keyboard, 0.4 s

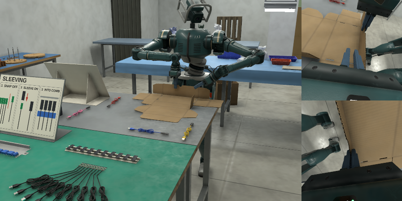R 166 562 2063, 1 100 0, -36 1 -93, 2. L 297 538 1964, -78 56 29, 36 1 93, 12. Base. Camera 1436, -1 31 95, 100 2 0

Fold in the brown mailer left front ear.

R> x2 L> d14 r8 s84 i2 j6 z58
